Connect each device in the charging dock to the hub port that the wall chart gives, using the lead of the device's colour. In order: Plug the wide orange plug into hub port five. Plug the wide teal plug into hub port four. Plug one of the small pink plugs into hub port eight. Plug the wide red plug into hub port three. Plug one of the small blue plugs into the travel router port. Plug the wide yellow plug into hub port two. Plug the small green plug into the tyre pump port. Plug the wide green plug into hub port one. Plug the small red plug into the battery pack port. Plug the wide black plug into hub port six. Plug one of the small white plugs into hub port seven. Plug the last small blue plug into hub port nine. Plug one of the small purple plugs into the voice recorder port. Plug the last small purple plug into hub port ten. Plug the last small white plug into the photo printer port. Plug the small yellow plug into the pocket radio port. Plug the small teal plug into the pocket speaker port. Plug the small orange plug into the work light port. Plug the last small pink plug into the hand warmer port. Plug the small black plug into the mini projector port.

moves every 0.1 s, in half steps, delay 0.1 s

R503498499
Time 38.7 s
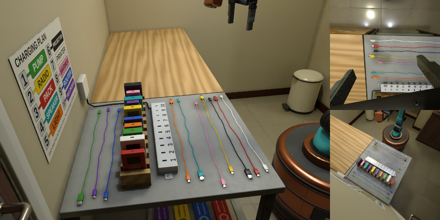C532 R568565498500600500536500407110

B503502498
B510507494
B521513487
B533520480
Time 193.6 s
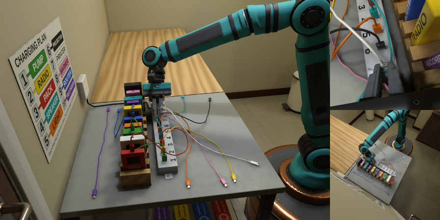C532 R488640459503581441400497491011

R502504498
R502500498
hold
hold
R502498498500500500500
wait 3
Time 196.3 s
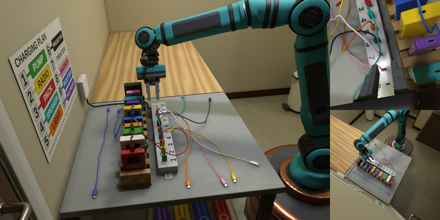C532 R481621468507591458400505495022

R406444535587518481500
R401462535595520483500
R400476537596520485500
R400486537597520487500
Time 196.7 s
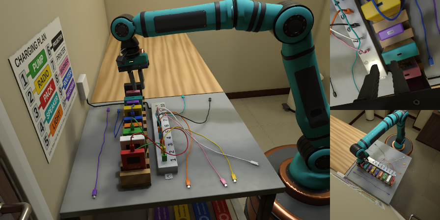C532 R466614474515599503402515510022

R399494536598518490500
R400502535598518492500
R402514533595516496500
R414538526586512498500
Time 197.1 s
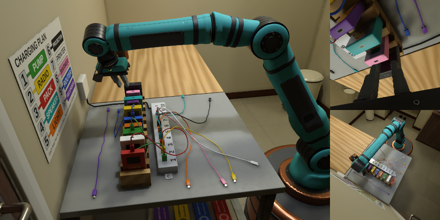C532 R451614480523584549404511527022

R427564522572508499500
R450594515552506499500
R469610508534504500500
R485610505
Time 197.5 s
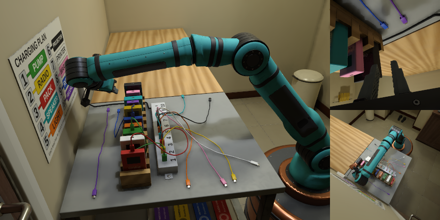C532 R441626482526564572406501533022

R496596501
R500570500
R502546499
hold
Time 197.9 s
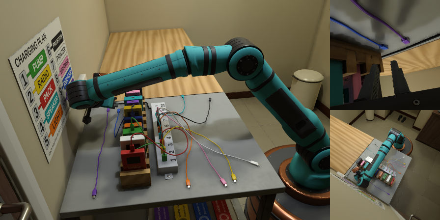C532 R440639483526561574406500533022

hold
hold
hold
R505502507500498500500
R508508516502498499500
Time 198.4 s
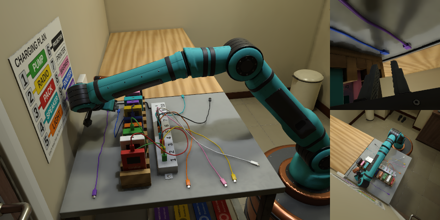C532 R440641483526562574406500533022

R512520530504498499500
R516528539506498498500
R515536537
R512534530504498499500
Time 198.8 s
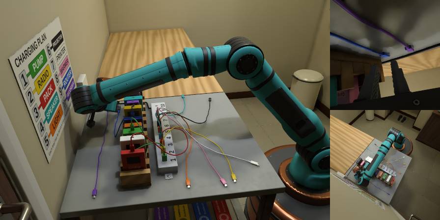C532 R442645488526560576405500532022

R508528518
R505520509
R503512503
hold
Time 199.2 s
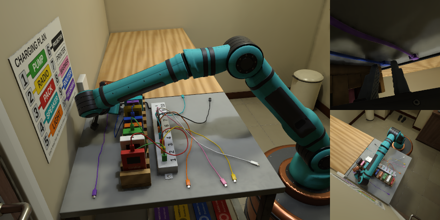C532 R443649490526559577405500531022

hold
hold
R502500499500500500478
hold
hold
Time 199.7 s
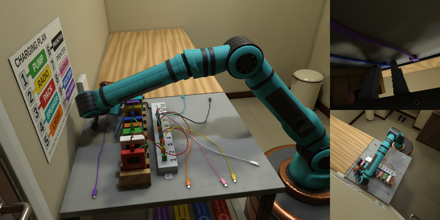C532 R443649490525559577405500531011

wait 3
R502490499
R502478499
R504448499498500501500
R506416500496500501500
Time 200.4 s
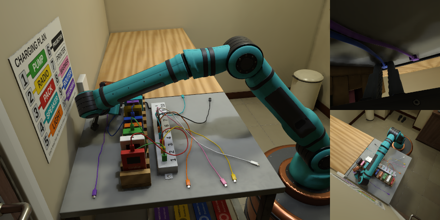C532 R442648490526559577405500531011

R510382499492498501500
R516358497485498501500
R528354495473496500500
R541362491460496500500
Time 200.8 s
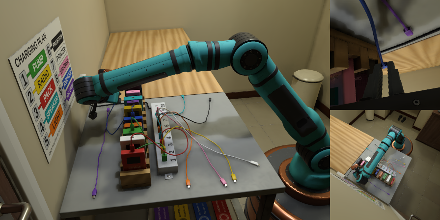C532 R444631490525562574405502531011

R559392487442492502500
R570422483427490502500
R582454480416488504500
R586476474408486506500
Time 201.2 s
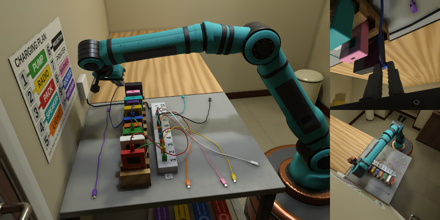C532 R452615488522582553404509525012

R594496472403484509500
R592510471402482512500
R592524471401482514500
R591534471403484517500
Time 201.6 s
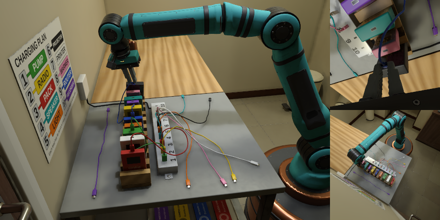C532 R466614484515599508401514509011

R590544471405484519500
R585550473411486521500
R574558478422488520500
R559564482439492518500
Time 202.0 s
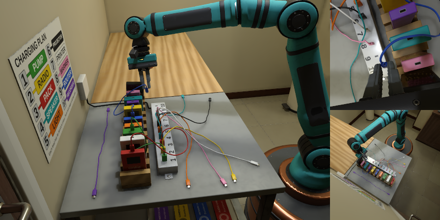C532 R480621480507592461400506495011

R539568488459494512500
R523564492
R512552497490498503500
R506536499
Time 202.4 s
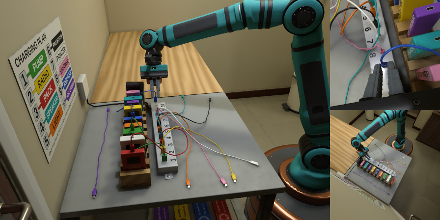C532 R485630478503581441400498492011

hold
hold
hold
R504508496
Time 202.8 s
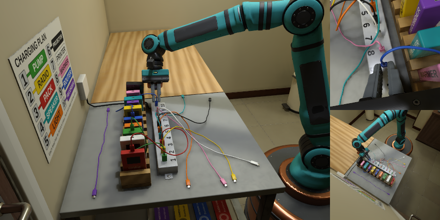C532 R485634478501581442401495491011

hold
R504508496
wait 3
R507510495495502491500
R509512495
R509516493493504489500
R509518493
R509524493
R509528493
R509532493
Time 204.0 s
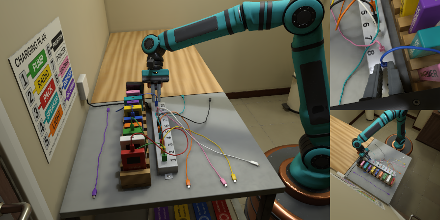C532 R485634478501582442401495491011

R509534493
R511538491
R502498498500500500500
R502496498
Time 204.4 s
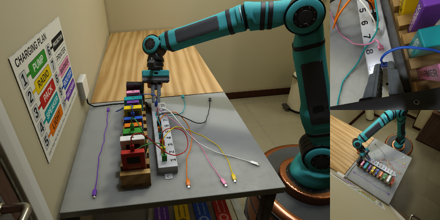C532 R485635478499583444401492491011

hold
hold
hold
hold
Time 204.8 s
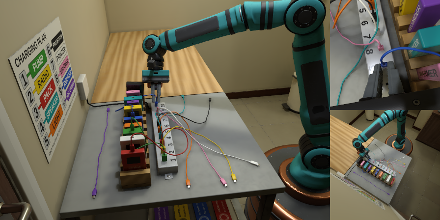C532 R485634478499582443401493491011

R502494498
R502490498498500498500
R507486495495500493500
R509488493493502491500
R509490493493502491500
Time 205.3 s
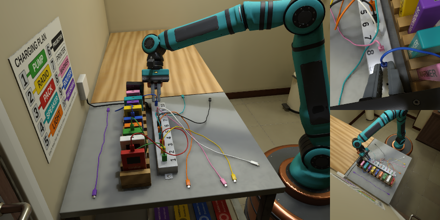C532 R486633478501581442401495491011

hold
hold
hold
hold
hold
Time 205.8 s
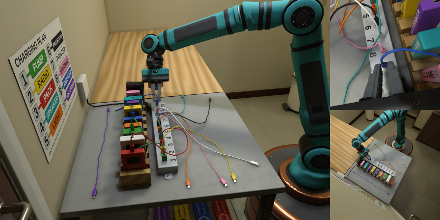C532 R486633478503580440400498492011

hold
R502498496
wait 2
R506498497
R510498499502498502500
R512504499
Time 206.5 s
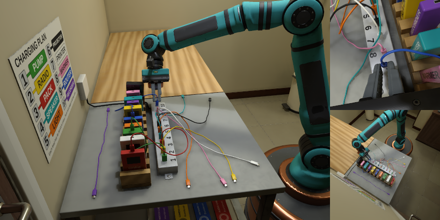C532 R486633477503580440400498492011

R508510501
R500512498
R494510497
R494510495
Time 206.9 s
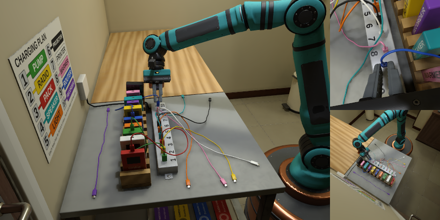C532 R487634477502581442401495491011

hold
R498508496
R500508496
hold
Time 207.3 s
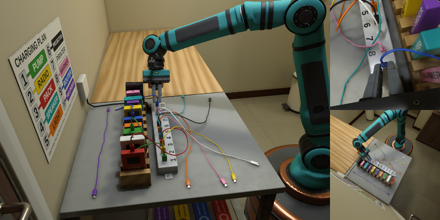C532 R486634477501582442401494491011

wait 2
R502496496
R504486496
R504480496
R508478499
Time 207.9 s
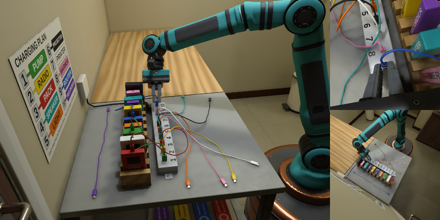C532 R486633477502581441400496491011

R516480499
R522488500
R522502500
R516512499
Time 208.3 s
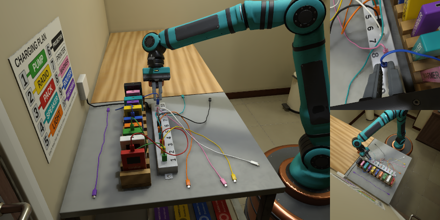C532 R488631477503580441400497491011

R508520499
R502522498
R494516497
R488510497
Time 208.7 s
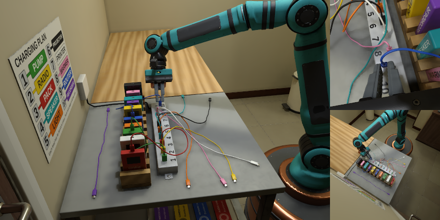C532 R489634477503580441400497491011

R484502497
R484500497
hold
R494496497
